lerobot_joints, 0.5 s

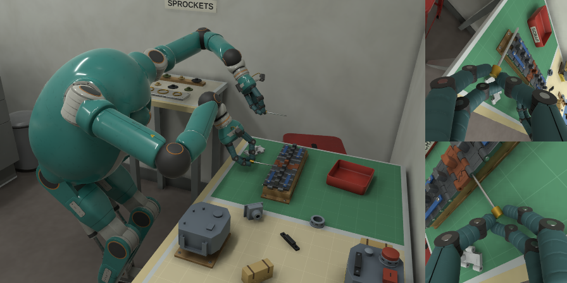R joints 98 40 -61 116 -139 98 41, 549 -6 37, 60 6 -80, -54 -71 -46, 0, tips 0 -9 145, 12 17 147, -12 -1 143. L joints 87 98 -50 130 -106 48 14, 545 220 122, 62 -35 -71, 36 -67 65, 0, tips 0 8 145, 12 -13 146, -12 2 144. Torso joints 335. Base. Camera 738 -1139 675, -24 86 -45, 96 28 2
{"right_j1.pos": 98.3, "right_j2.pos": 39.7, "right_j3.pos": -60.5, "right_j4.pos": 115.7, "right_j5.pos": -138.7, "right_j6.pos": 98.4, "right_j7.pos": 40.9, "right_grip.pos": 0, "right_thumb_x.pos": 0.0, "right_thumb_y.pos": -9.2, "right_thumb_z.pos": 144.9, "right_index_x.pos": 11.5, "right_index_y.pos": 16.8, "right_index_z.pos": 147.1, "right_middle_x.pos": -11.5, "right_middle_y.pos": -0.6, "right_middle_z.pos": 143.2, "left_j1.pos": 86.7, "left_j2.pos": 98.2, "left_j3.pos": -49.7, "left_j4.pos": 130.1, "left_j5.pos": -105.9, "left_j6.pos": 47.9, "left_j7.pos": 13.6, "left_grip.pos": 0, "left_thumb_x.pos": 0.0, "left_thumb_y.pos": 8.0, "left_thumb_z.pos": 144.7, "left_index_x.pos": 11.5, "left_index_y.pos": -13.5, "left_index_z.pos": 146.3, "left_middle_x.pos": -11.5, "left_middle_y.pos": 2.2, "left_middle_z.pos": 144.0, "t1.pos": 334.7, "forward.pos": 0.0, "left.pos": 0.0, "turn_left.pos": 0.0}

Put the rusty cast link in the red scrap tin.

{"right_j1.pos": 100.8, "right_j2.pos": 40.9, "right_j3.pos": -59.1, "right_j4.pos": 116.8, "right_j5.pos": -134.7, "right_j6.pos": 99.0, "right_j7.pos": 36.4, "right_grip.pos": 17, "right_thumb_x.pos": 0.0, "right_thumb_y.pos": -20.2, "right_thumb_z.pos": 145.0, "right_index_x.pos": 11.5, "right_index_y.pos": 19.3, "right_index_z.pos": 146.3, "right_middle_x.pos": -11.5, "right_middle_y.pos": 17.3, "right_middle_z.pos": 146.5, "left_j1.pos": 86.7, "left_j2.pos": 98.2, "left_j3.pos": -49.7, "left_j4.pos": 130.1, "left_j5.pos": -105.9, "left_j6.pos": 47.9, "left_j7.pos": 13.6, "left_grip.pos": 0, "left_thumb_x.pos": 0.0, "left_thumb_y.pos": -2.3, "left_thumb_z.pos": 139.9, "left_index_x.pos": 11.5, "left_index_y.pos": 1.2, "left_index_z.pos": 139.6, "left_middle_x.pos": -11.5, "left_middle_y.pos": 6.8, "left_middle_z.pos": 141.7, "t1.pos": 334.7, "forward.pos": 0.0, "left.pos": 0.0, "turn_left.pos": 0.0}
